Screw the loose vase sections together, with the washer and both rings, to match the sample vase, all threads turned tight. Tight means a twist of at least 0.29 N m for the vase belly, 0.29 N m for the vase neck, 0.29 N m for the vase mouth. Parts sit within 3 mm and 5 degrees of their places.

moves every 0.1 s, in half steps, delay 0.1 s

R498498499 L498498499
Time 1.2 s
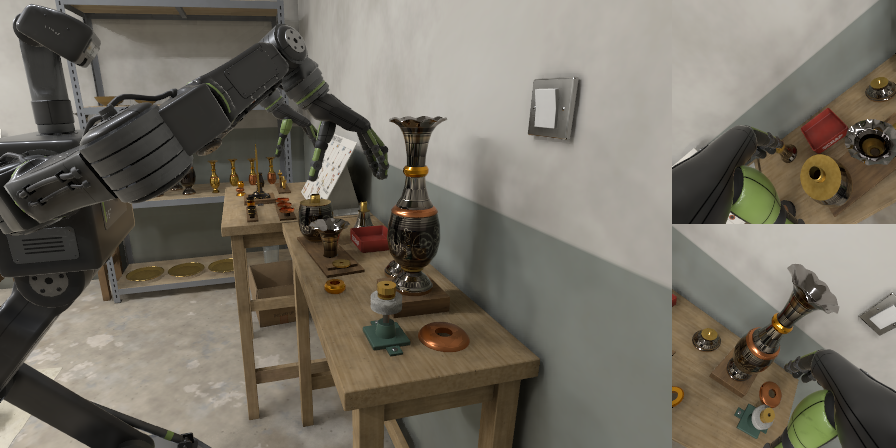C517 R507535432500600500598500520096t515488623i521606624m504606625r487607622l472604602e448516366 L477540549500600500402500480096t515512623i521394624m504394625r487393622l472396602e400532582

R498492499 L498492499
R498480499e502482501 L498480499e501482498
R498462499e500464500 L498462499e500464500
R498448499e501454503 L498448499e503454499
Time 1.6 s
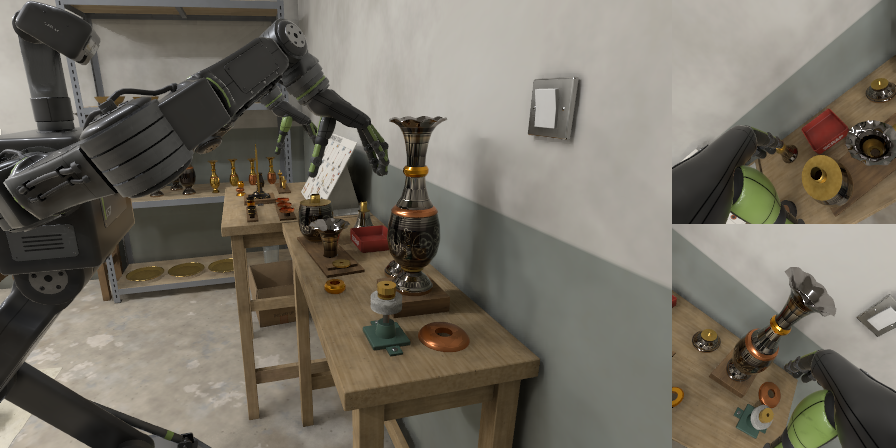C517 R507532432500600500598500520096t515488623i521606624m504606625r487607622l472604602e448515366 L477537549500600500402500480096t515512623i521394624m504394625r487393622l472396602e400531582

R496448498e501454503 L496448498e503454497
R496450498e501454503 L496448498e503454499
R498454499e501456503 L498454499e503456499
R498458499e502460501 L498458499e503460499
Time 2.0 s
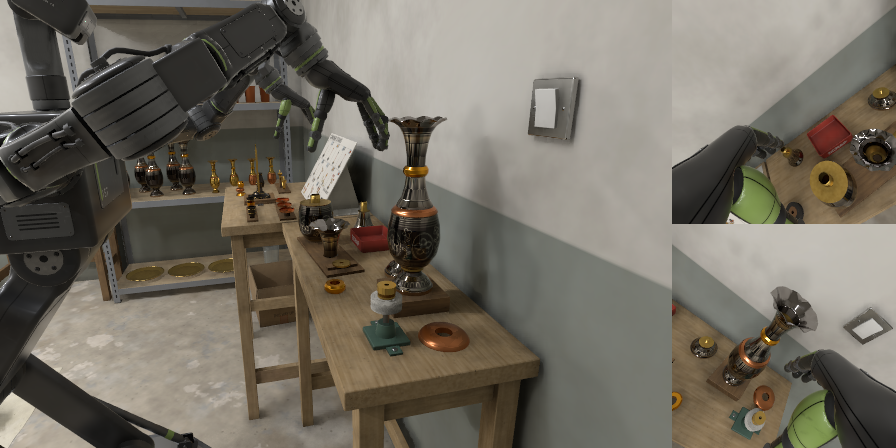C517 R507521432500600500598500520096t515488623i521606624m504606625r487607622l472604602e448504366 L477526549500600500402500479096t515512623i521394624m504394625r487393622l472396602e400521582

R498466499e501464498 L498466499e499462502
R496482498e501478498 L496480498e497476501
L496494498
hold
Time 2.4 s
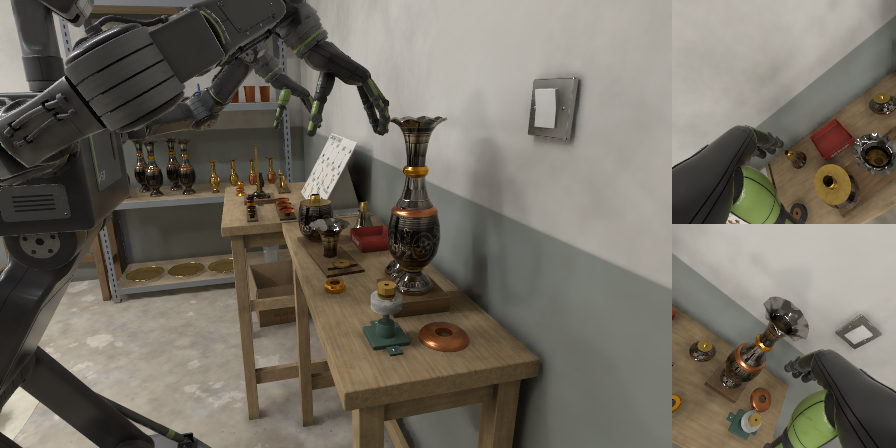C517 R507516432500600500598500520096t515488623i521606624m504606625r487607622l472604602e448497366 L477521549500600500402500480096t515512623i521394624m504394625r487393622l472396602e400513583

hold
L498496499
hold
hold
Li501500500m501500500r500516501l500505502
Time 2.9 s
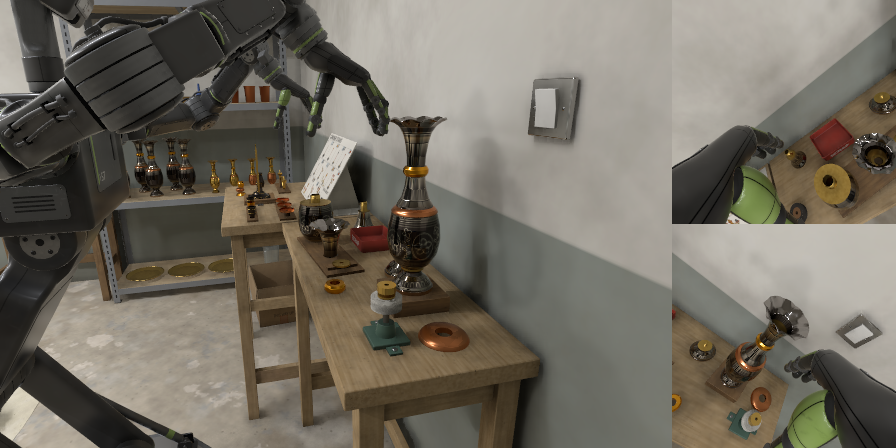C517 R507516432500600500598500520096t515488623i521606624m504606625r487607622l472604602e448497366 L477521549500600500402500479096t515512623i521394624m504394625r487393622l472396602e400513583

Li502500500r500543492l502529507
Lm502500500r502563465l506558492
Li502500500r503550448l507559464
Lr503524456l505535455
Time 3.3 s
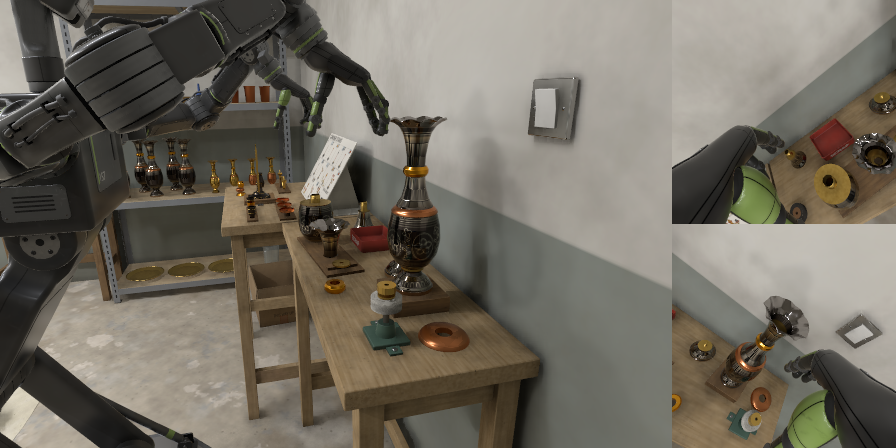C517 R507516432500600500598500520096t515488623i521606624m504606625r487607622l472604602e448497366 L477521549500600500402500479096t515512623i523395624m505394625r488449603l475440605e400513583

Ll501508466
Ll500500486
R496498498t500503501i500497501m500496500r500497500l500498501 Lr500499496l500500494
R484506482500502500500t500512501i500488501m500488500r500488500l500491505
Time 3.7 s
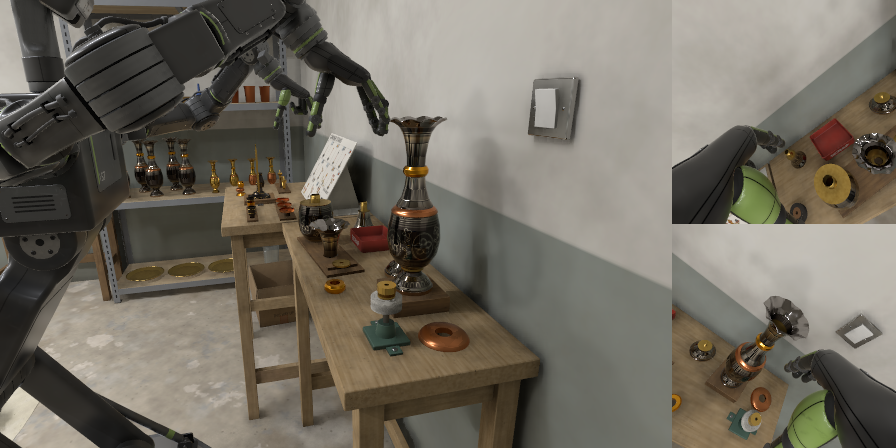C517 R507516432500600500598500520096t515488623i521606624m504606625r487607622l472604602e448497366 L477521549500600500402500479096t515512623i524395624m506394625r491460569l479461562e400513583

R465518461m500488500r500488500
R446530439500504500500t500513500i500488500m500488500r500489500
R434536426500506500500t500507501i500498500m500498500l501495502
R430538420500506500500t500502500i500498500m500498500r500498500
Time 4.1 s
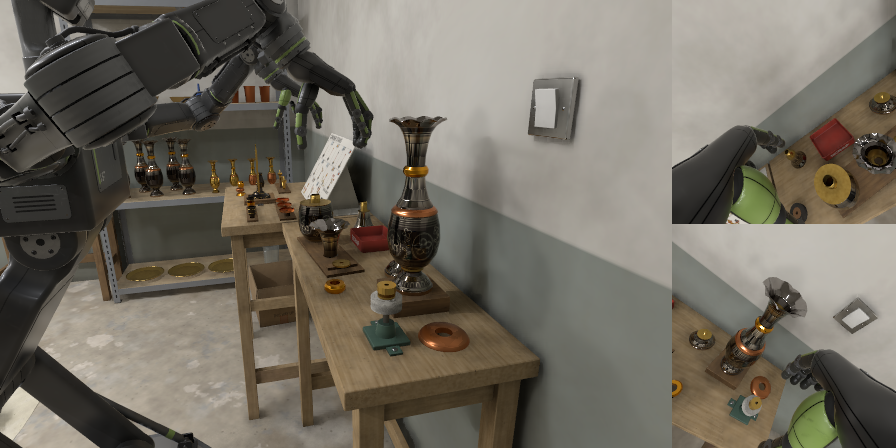C517 R499521423500600500599500517075t515502624i521592625m504592625r488593622l472595607e443500357 L477521549500600500402500480096t515512623i524395624m506394625r490459566l478461560e400513583

R430540420500506500500t500510500i500495500m500497500r500497500l500497501
R429540421499506502500t501521498i500488500m500493499
R431540424499506502500t500501500i500499500m500499500r500498500
R431540424499506502500t500493500m500500501
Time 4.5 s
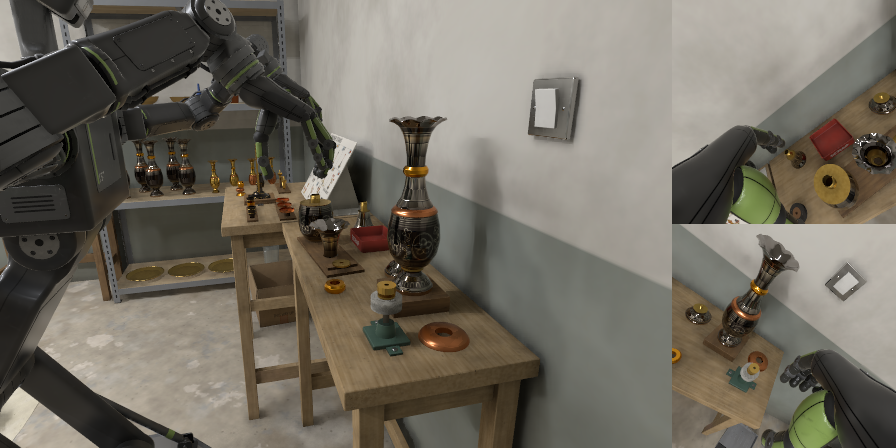C517 R484530406501600500599499513055t516516624i521584626m504588625r488590622l473589609e427508341 L477521549500600500402500479096t515512623i524395624m506394625r490459566l478461560e400513582

R429540421502506501500m500501500
R429538421502506501500
R429538421499506502500
R431538424497506501500
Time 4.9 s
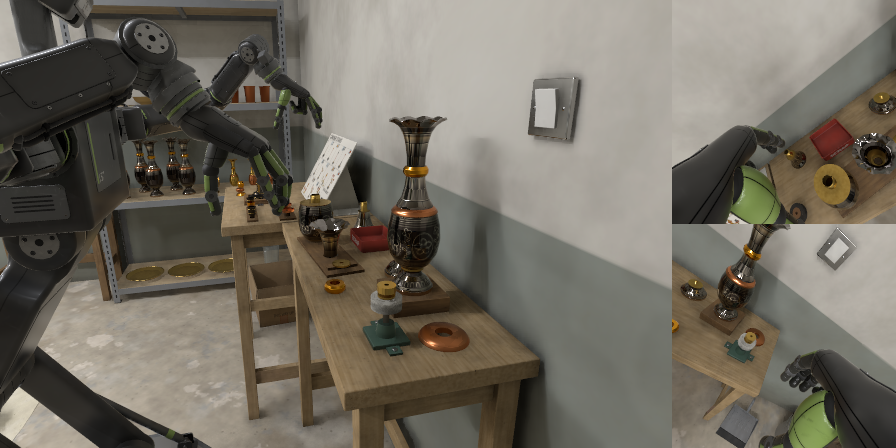C517 R469539389501600501600499508069t515505625i521589626m504589625r488590622l473589609e404516330 L477521549500600500402500480096t515512623i524395624m506394625r490459566l478461560e400513582

R432540425500506500500e371536492
R441534435500504500500e386538501
R452526449500504500500
R472514470
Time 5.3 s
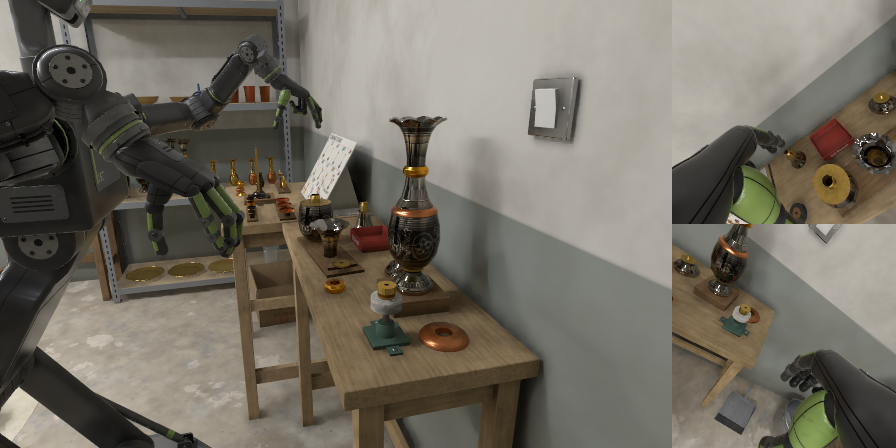C517 R456547374501600500600499504069t515505625i521589626m504589625r488590622l473589609e377523327 L477521549500600500402500479096t515512623i524395624m506394625r490459566l478461560e400513582

hold
R498500499499500502500
hold
hold
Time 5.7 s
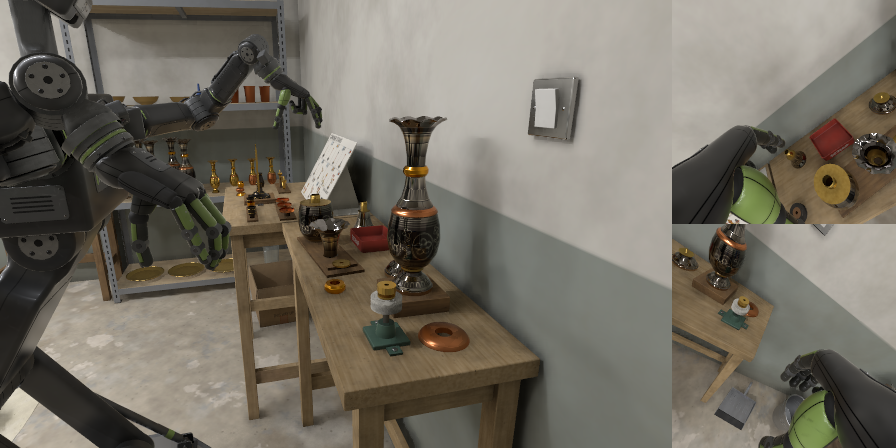C517 R453549371500600500600500503069t515505625i521589626m504589625r488590622l473589609e370525328 L477521549500600500402500479096t515512623i524395624m506394625r490459566l478461560e400513582

hold
R497496501
R496494500
hold
hold
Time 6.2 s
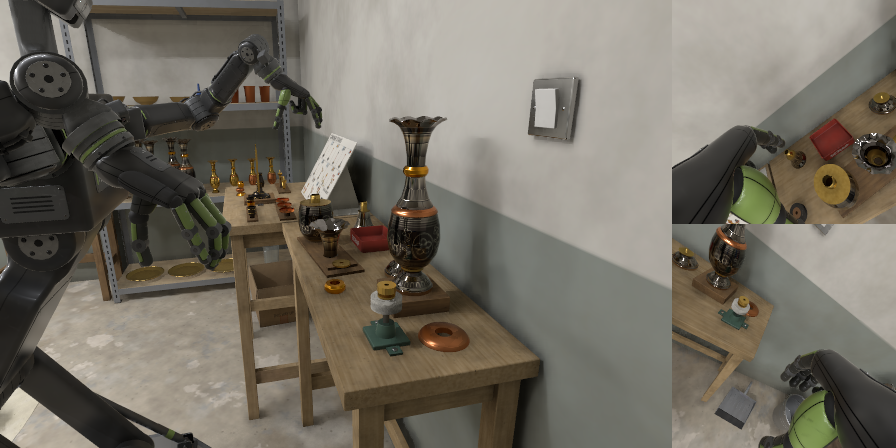C517 R453548371500600500600500503069t515505625i521589626m504589625r488590622l473589609e370525328 L477521549500600500402500480096t515512623i524395624m506394625r490459566l478461560e400513582

hold
B501499500
B504493500
B509484501
B515475501
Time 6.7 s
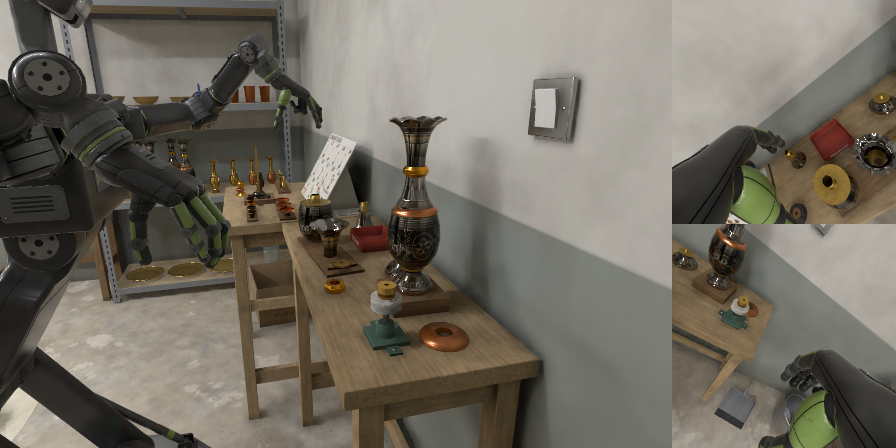C517 R453548371500600500600500503069t515505625i521589626m504589625r488590622l473589609e371525327 L477521549501600500402501479096t515512623i524395624m506394625r490459566l478461560e401513581

B521467501
R508504492 B526459501
B529453502
B532448502
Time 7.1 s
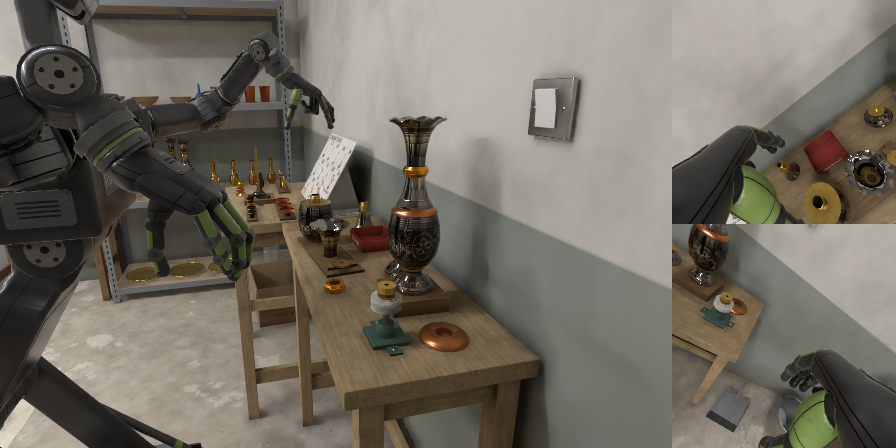C517 R465548359500600500600500503069t515505625i521589626m504589625r488590622l473589609e382525316 L488521537501600500402501479096t515512623i524395624m506394625r490459566l478461560e412513570

B534444502
B535442502
B535443502
B535444502
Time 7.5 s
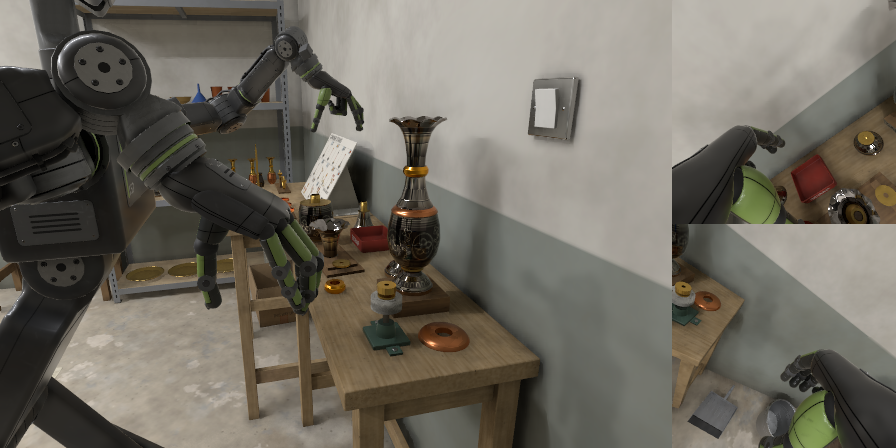C517 R485548340500600500600500504069t515505625i521589626m504589625r488590622l473589609e402525296 L507521518500600500402500479096t515512623i524395624m506394625r490459566l478461560e430513550

B533446502
B530450502
B527456502
B523463502
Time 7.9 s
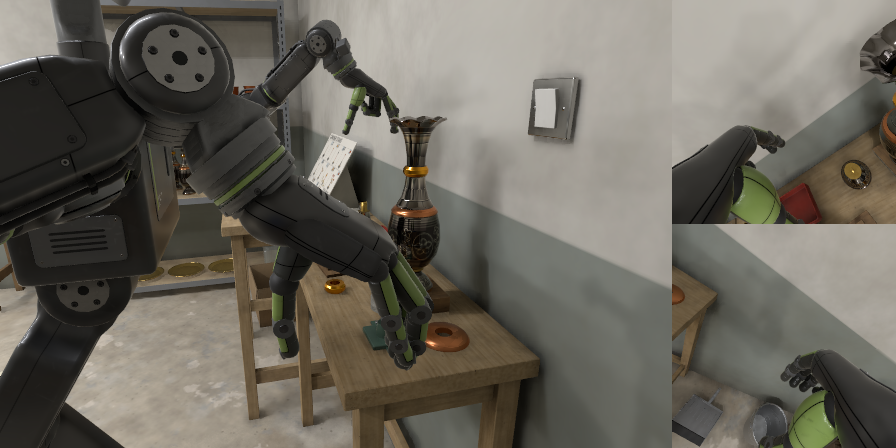C517 R505549320500600500600500505069t515505625i521589626m504589625r488590622l473589609e422525276 L526521498500600500402500478096t515512623i524395624m506394625r490459566l478461560e448513531

B518471501
B513479500
B507488500
hold
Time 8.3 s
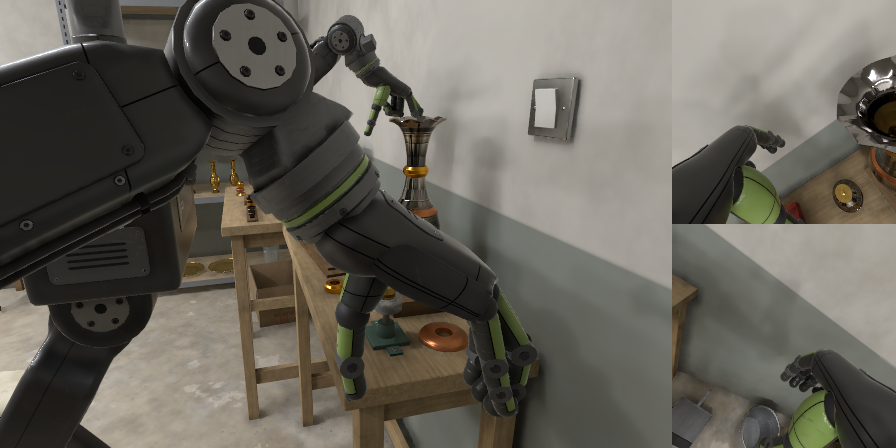C517 R516549309500600500600500505069t515505625i521589626m504589625r488590622l473589609e433525265 L536521488500600500403500478096t515512623i524395624m506394625r490459566l478461560e458513520

hold
hold
hold
hold
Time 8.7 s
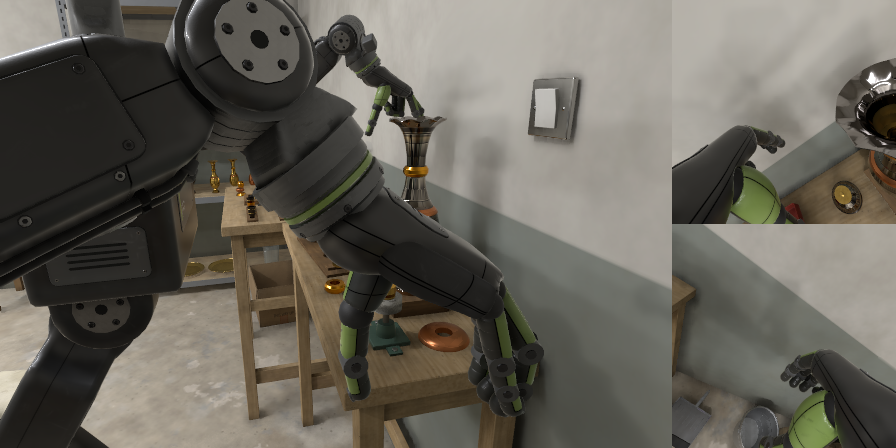C517 R516548309500600500600500505069t515505625i521589626m504589625r488590622l473589609e434525264 L536521488501600500403501478096t515512623i524395624m506394625r490459566l478461560e458513519

hold
hold
hold
hold
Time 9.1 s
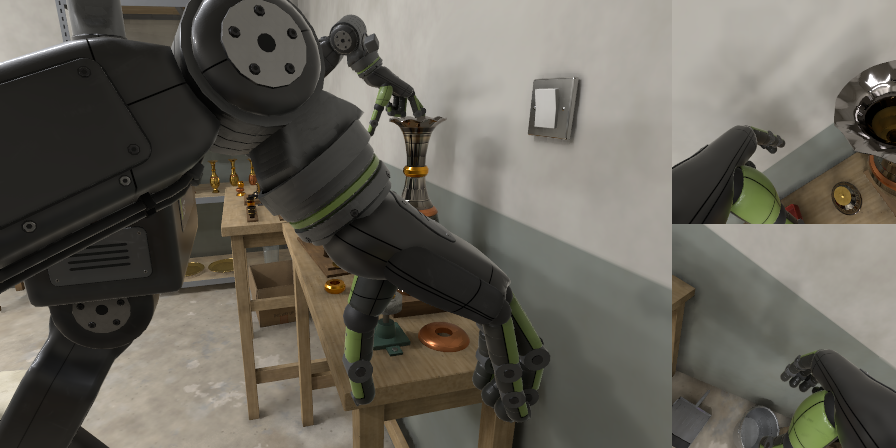C517 R516548309500600500600500505069t515505625i521589626m504589625r488590622l473589609e434525264 L537521487500600500403500478096t515512623i524395624m506394625r490459566l478461560e459513519

L499522502500502500500t500490501i500514501m500511500
L504550502500504500500t500488501i500515501m500512500
L507576503500506500500t500487501i500513500m500512500
L509588504500508500500t500488500i500510500m500512500
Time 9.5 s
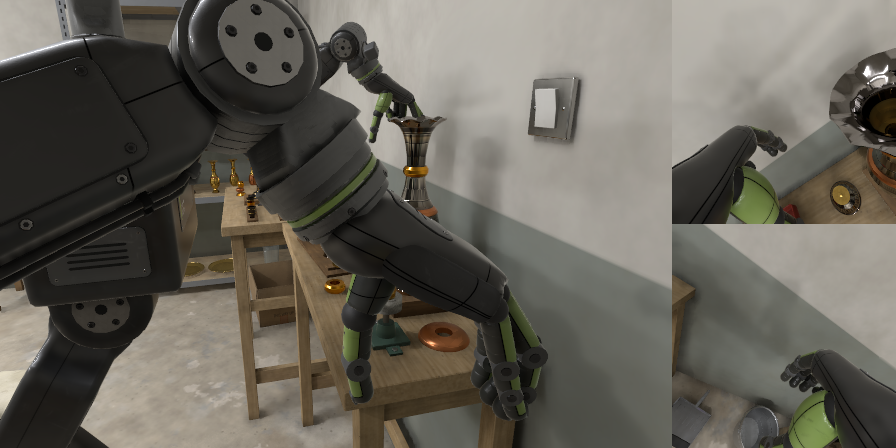C517 R516548309500600500600500505069t515505625i521589626m504589625r488590622l473589609e434525264 L537526487500600500402500479085t515504624i524406626m506402625r490459566l478461560e458516520

L507594503500510500500t500489500i500505500m500511500
L507594503498508499500t500495500i500505500m500505500
L507594503498508499500i500499500
L509596504500508500500t500493500i500504500m500503500r500500499l501500499e483532503
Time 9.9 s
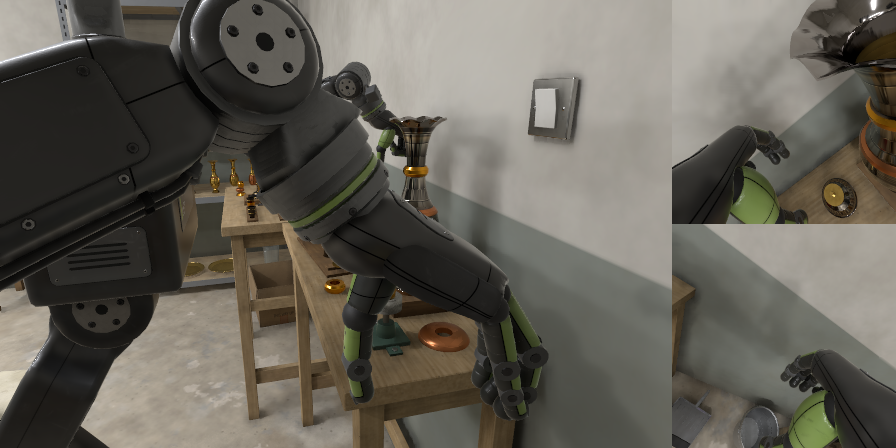C517 R516548309500600500600500505069t515505625i521589626m504589625r488590622l473589609e434525264 L540546488500600500401500485062t515492624i524415625m506415625r490459566l478461560e454525522

L509596504501508498500t500498500i500502500m500503500r499500500l501500500e483526503
L509594504501508498500t500492500i500505500m500504500r500500499l500500499e487532500
L507594503500508500500t500501500i500499500m500501500r500501500l500500501e490536498
L506590501500508500500i500499500
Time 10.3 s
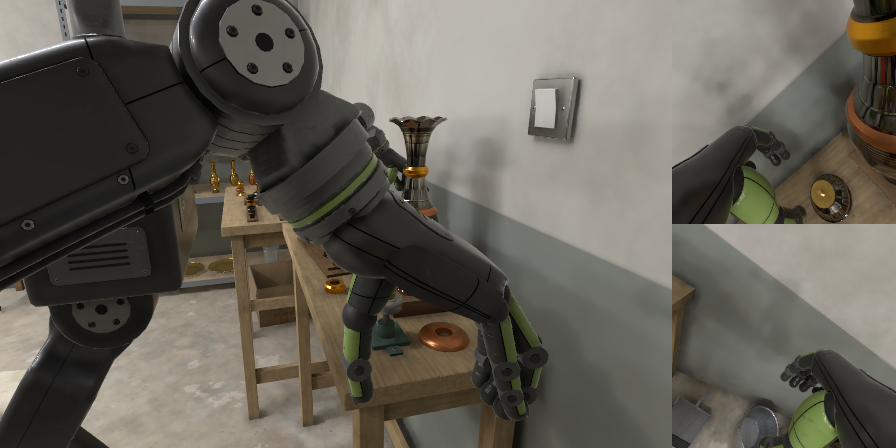C517 R516548309500600500600500505069t515505625i521589626m504589625r488590622l473589609e434525264 L542567489500600500400500491056t515488624i524418625m506417625r490460566l479461559e450532522

L504574502
L500554500t500502500
L497528501r500499500
hold
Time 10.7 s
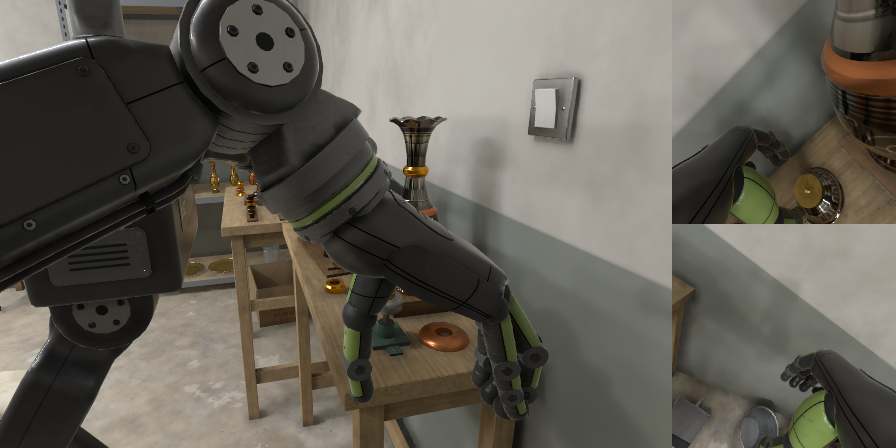C517 R516548309500600500600500505069t515505625i521589626m504589625r488590622l473589609e434525264 L543583489500600500400500495057t515489624i524417625m506417625r490460566l479461560e450538521

hold
hold
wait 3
L497496501
hold
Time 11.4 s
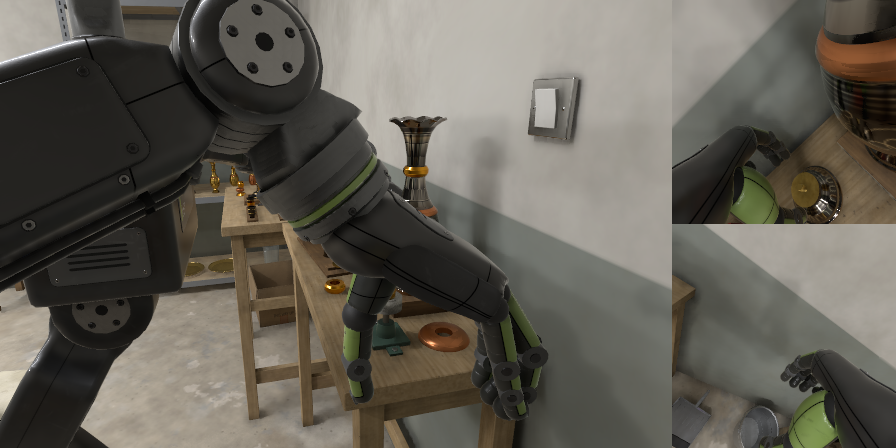C517 R516548309500600500600500505069t515505625i521589626m504589625r488590622l473589609e434525264 L543585489500600500400500495058t515490624i524417625m506417625r490460566l479461560e449539521

hold
L500498500
L500500500
L500516500
L501532498
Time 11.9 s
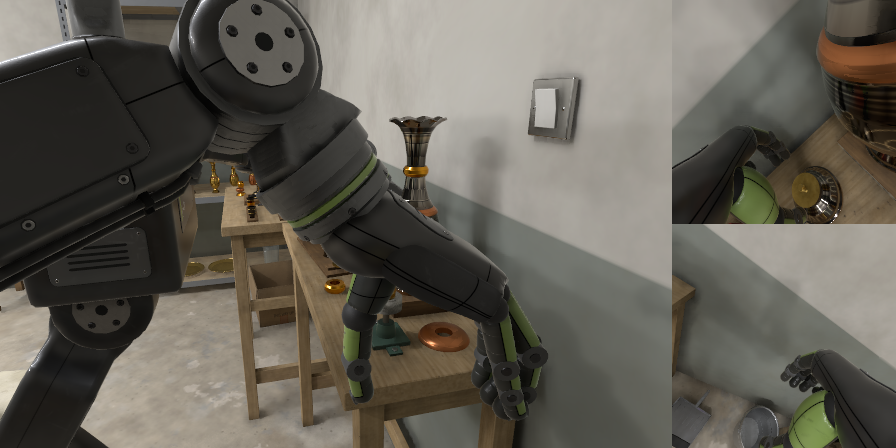C517 R516548309500600500600500505069t515505625i521589626m504589625r488590622l473589609e434525264 L543584489500600500400500495058t515490624i524417625m506417625r490460566l479461560e449539521

L501544498
L498546499
L498540499
L498528499
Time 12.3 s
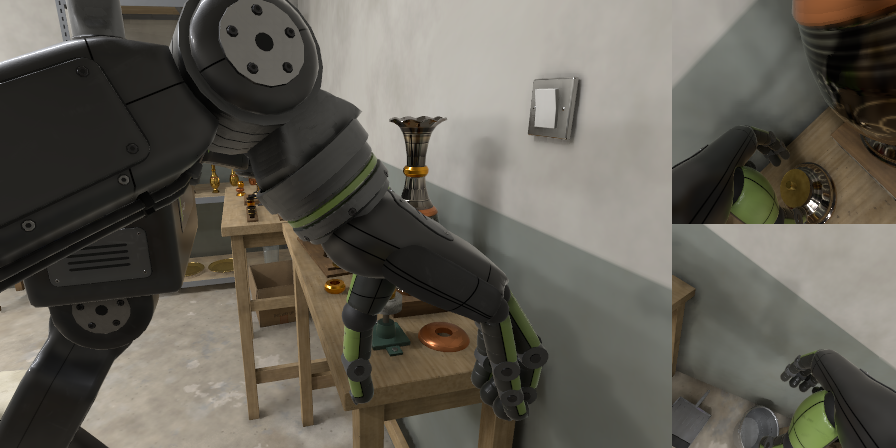C517 R516548309500600500600500505069t515505625i521589626m504589625r488590622l473589609e434525264 L544593488500600500400500495058t515490624i524417625m506417625r490460566l479461560e449542520

L499514502
hold
hold
hold
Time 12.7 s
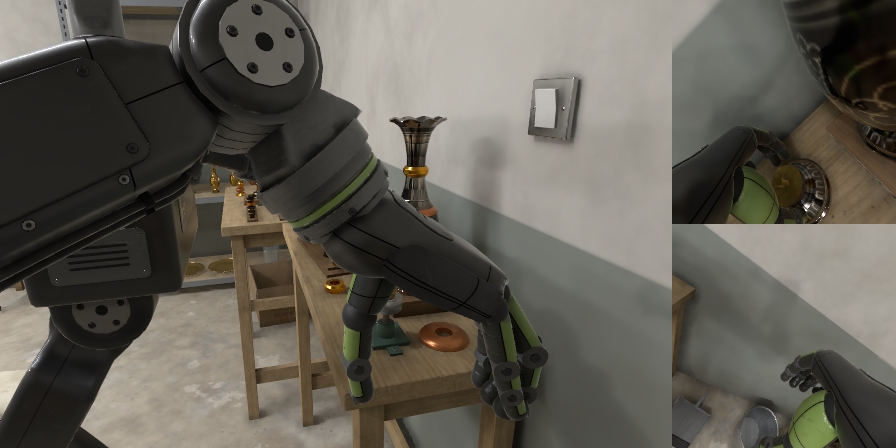C517 R516548309500600500600500505069t515505625i521589626m504589625r488590622l473589609e434525264 L544597488500600500400500495058t515490624i524417625m506417625r490460566l479461560e449544519

Lt500488500i500512500m500512500
hold
Lt500488500i500512500m500512500
Lt500501500i500509500m500508500
Lt500497499i500501499m500502499l500500499
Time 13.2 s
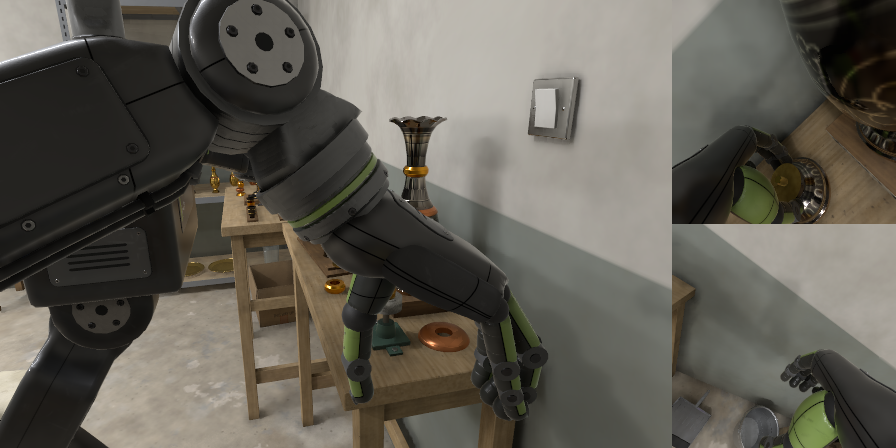C517 R516548309500600500600500505069t515505625i521589626m504589625r488590622l473589609e434525264 L544597488500600500400500495038t515480625i524428626m506427626r490460566l479461560e449544519

Lt501492498i499500499m500503498r500500497l500500497
Li499500499m500502498l501500497
Lt501487498i499505499m500508498
Lt500488498i500507499m500509498r500500497l501499497
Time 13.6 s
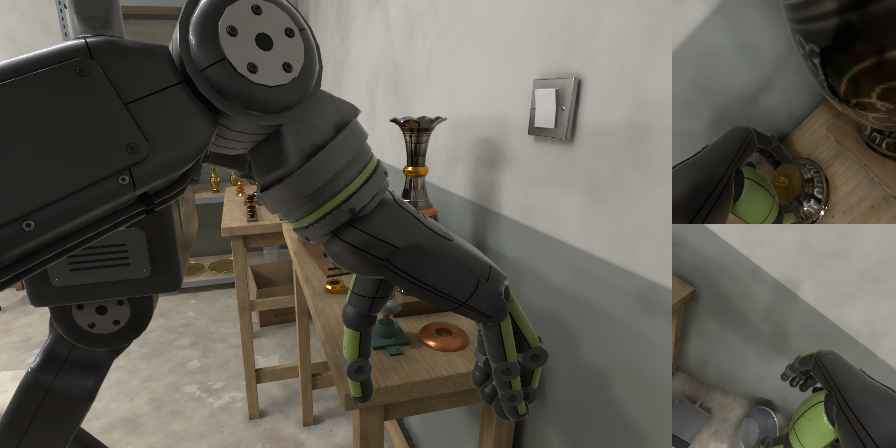C517 R516548309500600500600500505069t515505625i521589626m504589625r488590622l473589609e434525264 L544597488500600500400500495036t516480624i523430625m506428625r490459564l479461558e449544519

Lt500488498i500508499m500510498
Lt500486498r500500497
Lt500485497r500500497l500500498
Lt501483496i499507498m500510497l500500498
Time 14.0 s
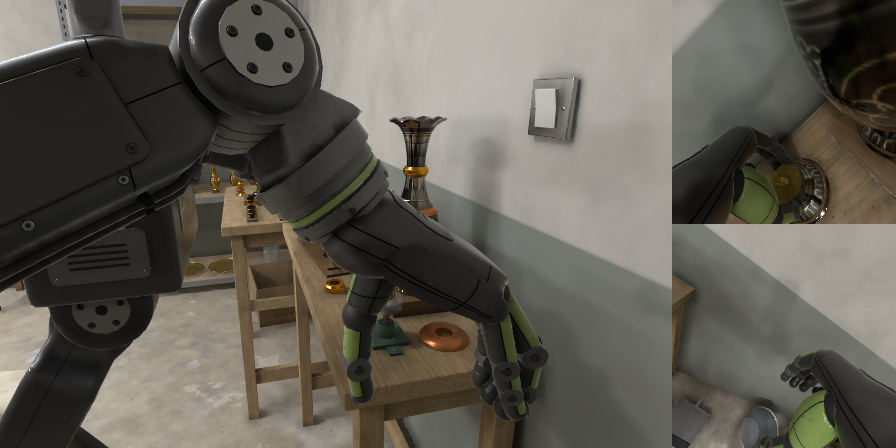C517 R516548309500600500600500505069t515505625i521589626m504589625r488590622l473589609e434525264 L544597488501600500400501495034t515479624i524432625m506429625r491460561l479460555e449544519

L497492501r499499497l500500498
L497482501
L497468503t501484497i499508498l500499498
L494460508
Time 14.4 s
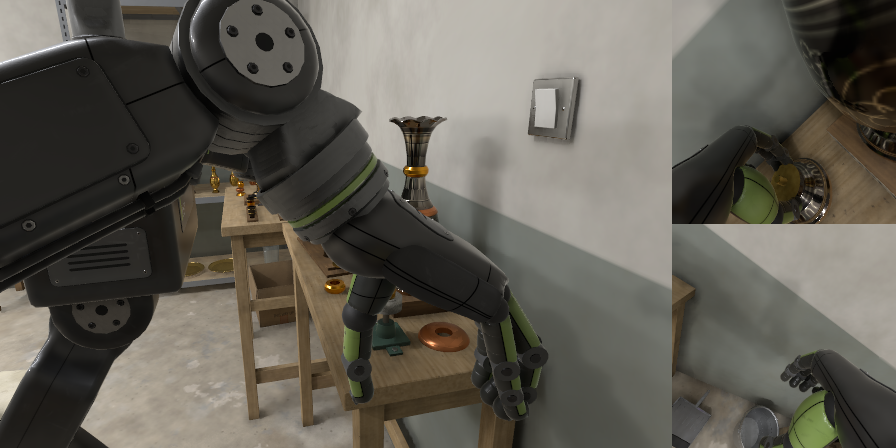C517 R516548309500600500600500505069t515505625i521589626m504589625r488590622l473589609e434525264 L544596489500600500400500495033t515478624i524431625m507429625r490459558l479460553e449543519

L483464527r500499499
L469476548
L457488566e447470524
L453494573498502499500i499504499r500499499l500499500
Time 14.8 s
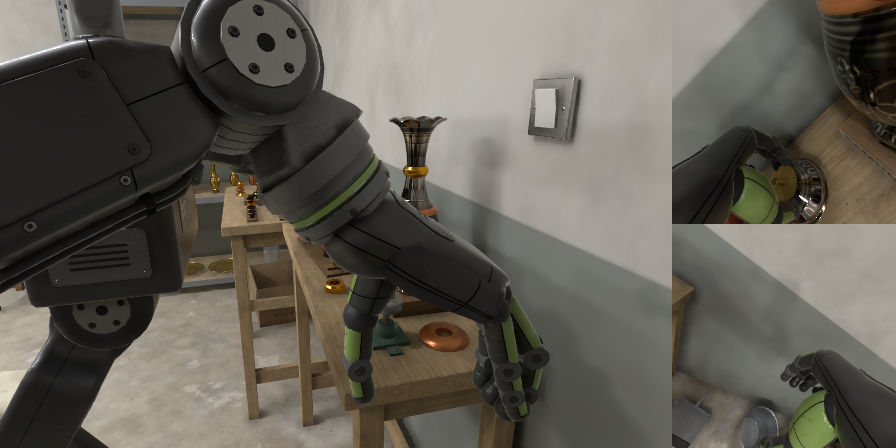C517 R516548309500600500600500505069t515505625i521589626m504589625r488590622l473589609e434525264 L540590494500600500400500495031t515478624i524434624m507429625r490458557l478459551e445540522

L461500561m499512496
L473514540
L486528520
L495536506
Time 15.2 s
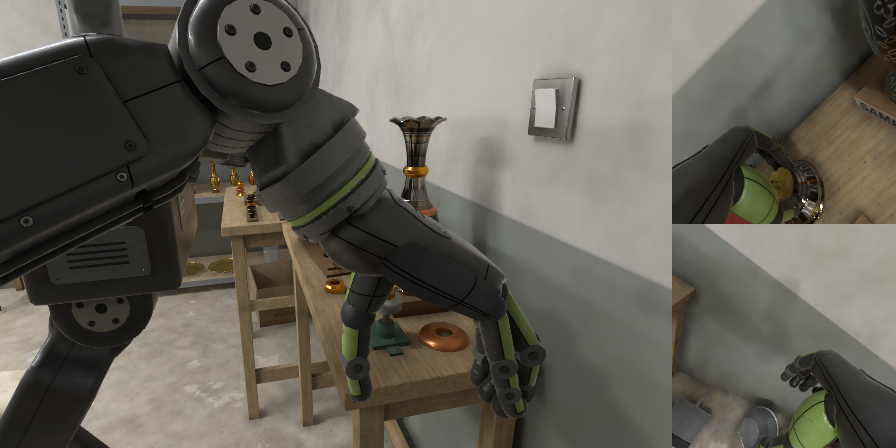C517 R516548309500600500600500505069t515505625i521589626m504589625r488590622l473589609e434524264 L532591507500600499400500496028t516476624i523436624m506429625r490457556l478458551e434535526

L498524499
hold
L500498500
hold
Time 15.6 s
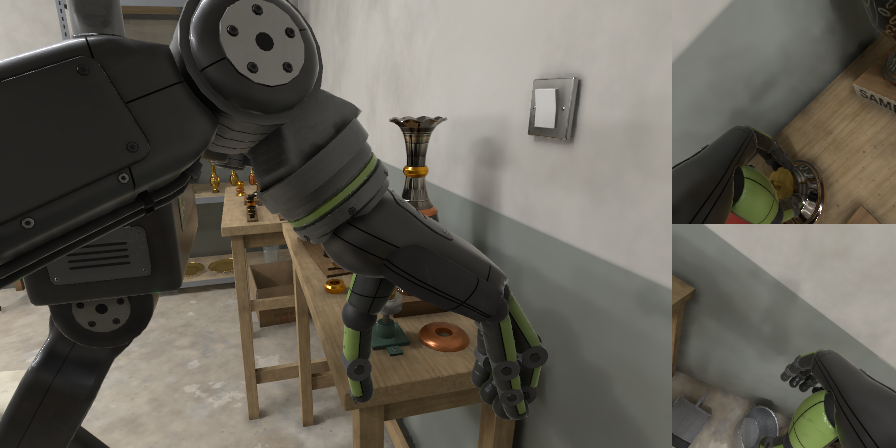C517 R516548309500600500600500505069t515505625i521589626m504589625r488590622l473589609e434524264 L532596508500600500400500496028t516476624i523437624m506429625r490457556l478458551e434537526

Lt499487497i500501500
L498502499
L498504499
L498508499
L499508502t499487497m500510497
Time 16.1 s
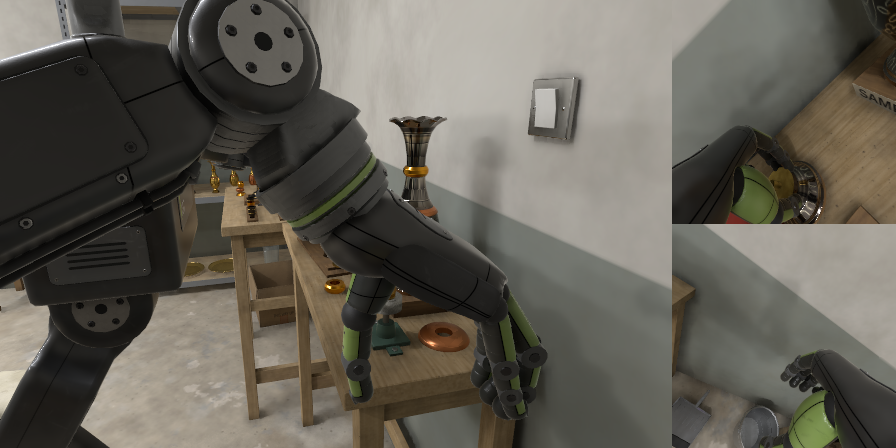C517 R516548309500600500600500505069t515505625i521589626m504589625r488590622l473589609e434524264 L532596507500600500400500496028t516476624i523437624m506429625r490457556l478458551e434537526

L499496502t498487497m500509498
hold
Lm500512496
hold
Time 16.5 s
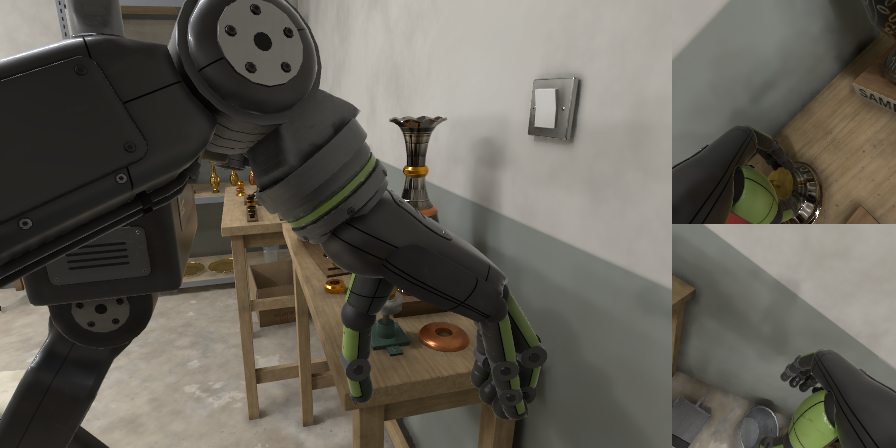C517 R516548309500600500600500505069t515505625i521589626m504589625r488590622l473589609e434524264 L532596507500600500400500496028t514476624i523437624m506429626r490457556l478458551e434537526

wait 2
L498496499t500492498m500508497
L498494499t500498500i500501500m500502500
L499490502t500502500i500498500m500498500
L499486502t500504500i500496500m500496500
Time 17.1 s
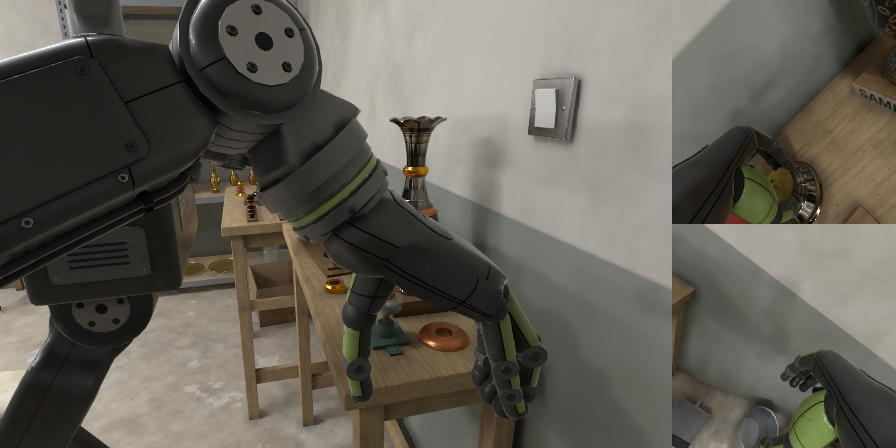C517 R516548309500600500600500505069t515505625i521589626m504589625r488590622l473589609e434524264 L532596507500600499400500496029t514476624i523437624m506428626r490457556l478458551e434537526

L498472499t500507500i500490501m500493500r500500501l500500501
L498456499t500516500i500482501m500484499r500500503l501502503
L500446500t500513500i500483501m500488499r500501503l500501503
L500450500t501508500m500493499r500502506l501502505
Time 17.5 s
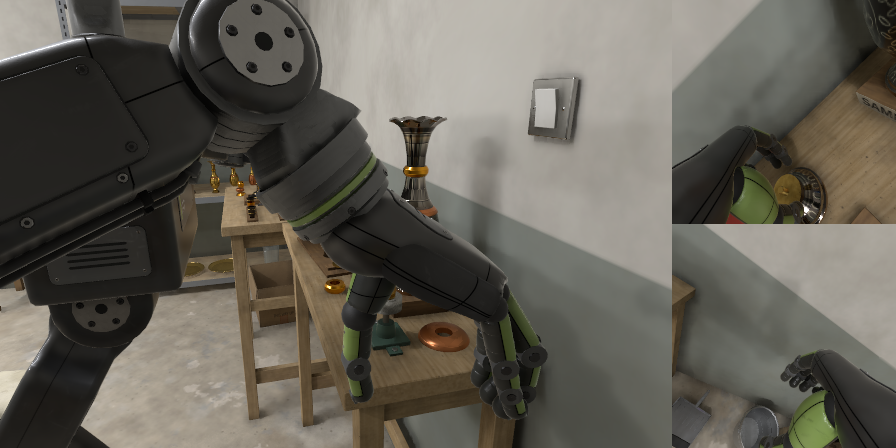C517 R516548309500600500600500505069t515505625i521589626m504589625r488590622l473589609e434524264 L532589508500600500400500496052t514487624i523423625m506417626r490458558l478459553e434535526

L498468499i500495500m500501500r500501504l500501503
Lr500500504
Lr500500502l500500502
L500498500r500500502
Li500499500r500500502
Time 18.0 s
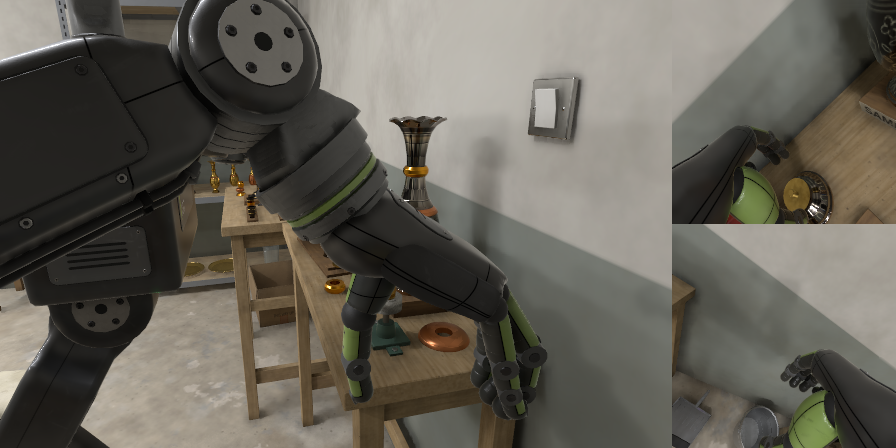C517 R516548309500600500600500505069t515505625i521589626m504589625r488590622l473589609e434524264 L532584507500600500400500496062t515492624i523415625m506415625r490459563l478461557e434533527

Lt500502501i500496501m500505498r500500502
Lt500508501i497490501m499519490r500501501l501501501
Lt500515500i494484500m499537470r500501501
Lt500517498i494484498m500535455
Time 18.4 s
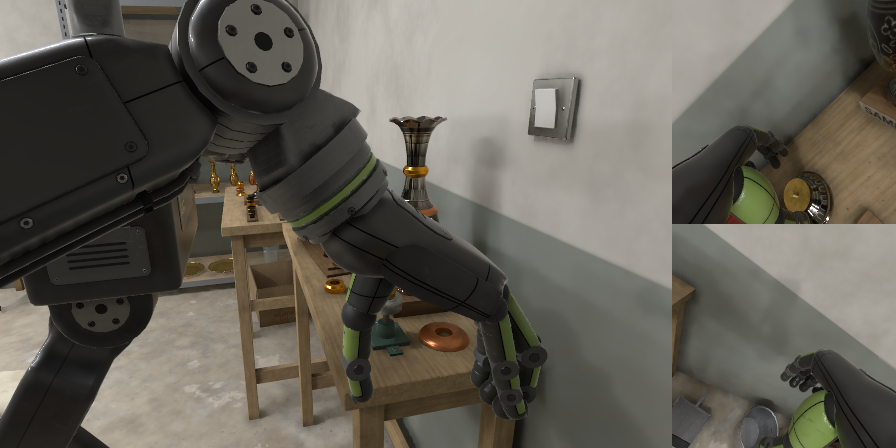C517 R516548309500600500600500505069t515505625i521589626m504589625r488590622l473589609e434524264 L532584507500600500400500496064t515496625i522408626m505427620r490459566l479461559e434533526

Lt500513498i494490497m501521461l500500501
Li498496498m501506482
Li498498499m501502493
Lm500500497
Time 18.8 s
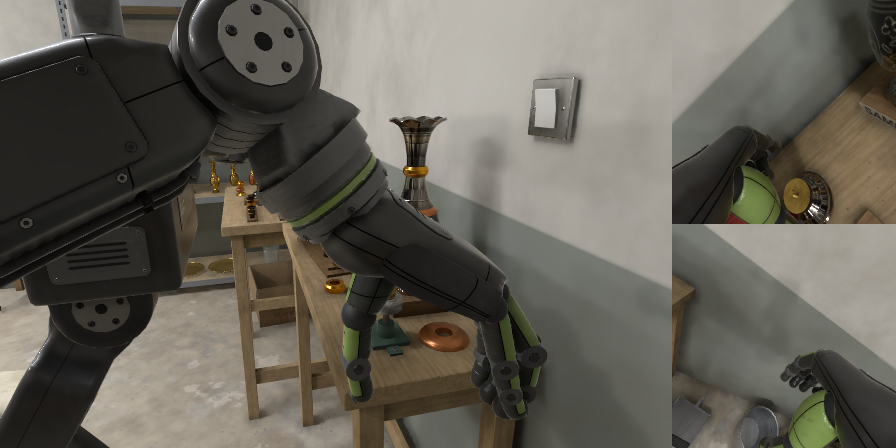C517 R516548309500600500600500505069t515505625i521589626m504589625r488590622l473589609e434524264 L532584507500600500400500496070t515512623i516398625m506456578r490460566l479461560e434533526

L497498497502500501500t500495501i499506500
L485492480511502501500t500489501i500512501
L472486461520506500500t500486501i500512501
L464486455522510501500t500487500i500512500
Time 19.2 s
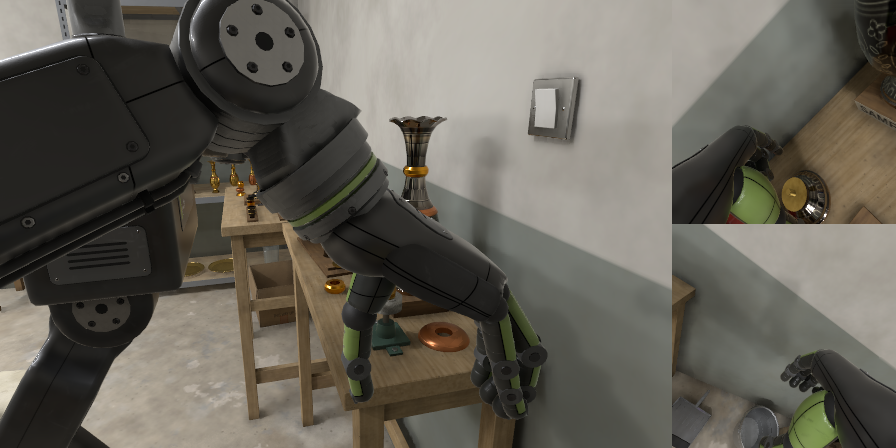C517 R516548309500600500600500505069t515505625i521589626m504589625r488590622l473589609e434524264 L530583505500600505400500497059t515505624i515406626m506456575r490460566l479461560e433533527

L461494456520512500500t500488500i500504500
L455514455520520500500t500494500i500504500
L444536455522528499500t500496500i500502500
L438546458525536498500t500493500i500508500m500500498r500500499l500500499
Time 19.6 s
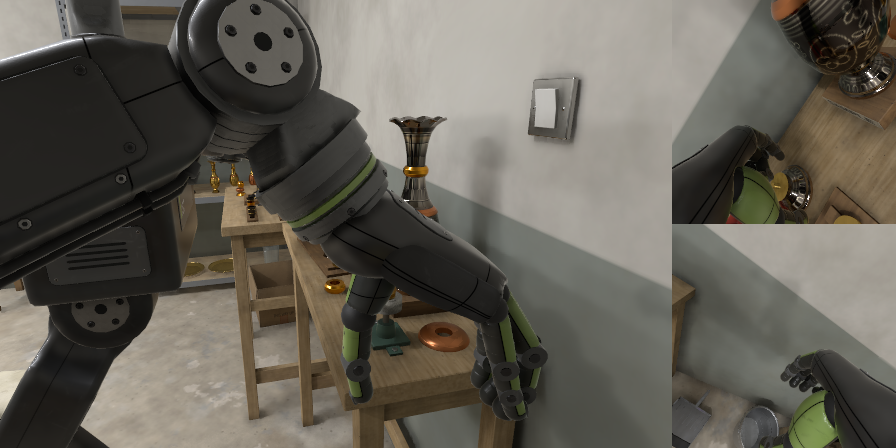C517 R516548309500600500600500505069t515505625i521589626m504589625r488590622l473589609e434524264 L521584496502598521400500509043t515492624i515413626m506456575r490460566l479461560e431532527

L435544468526538496500t500497500i500502500m500500499r499500500l501500500
L445522486523534493500t500490500i500508500m500500498r500500498l500499498
L457498507521530492500t500503500i500498500m500500501r500500501l500500501
L470486522521524492500
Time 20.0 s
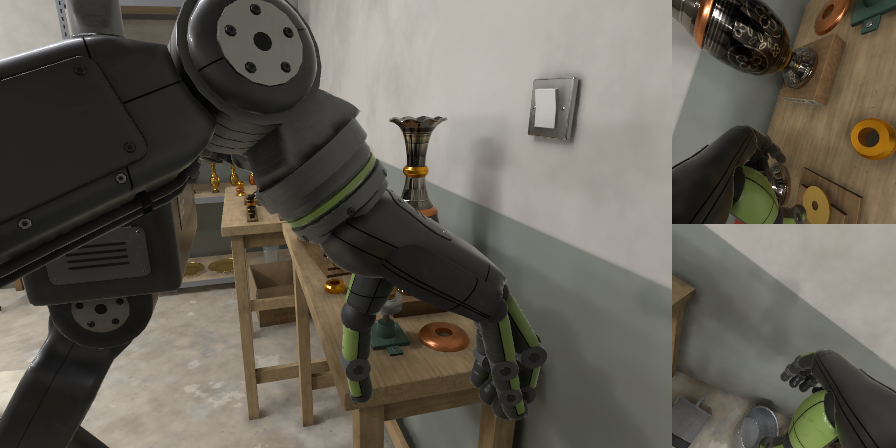C517 R516548309500600500600500505069t515505625i521589626m504589625r488590622l473589609e434524264 L509591491514592536406500534033t515485624i515420626m506456573r490460565l479461559e422531528

L480488528519520493500r500500501l500500501
L489508519511512496500
L494524508
L499520502
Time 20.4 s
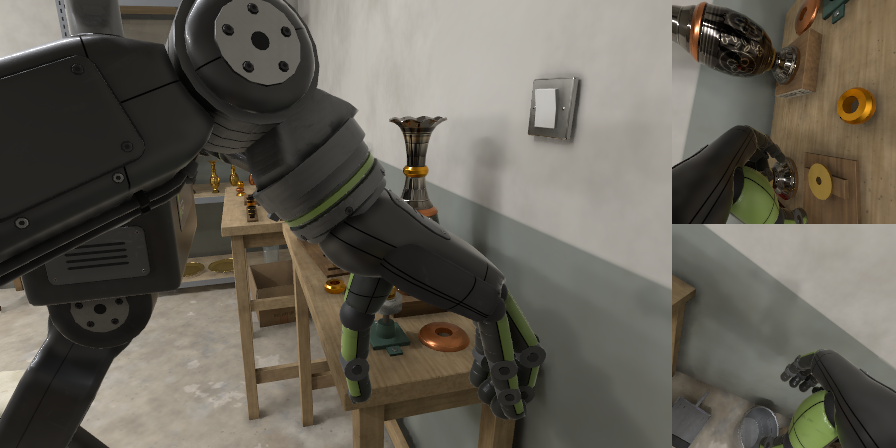C517 R516548309500600500600500505069t515505625i521589626m504589625r488590622l473589609e434524264 L506591496522587544411500545040t515491624i515416626m506456574r490460566l478461560e414526528

L502508501500500500500
hold
hold
L501522503501500498500
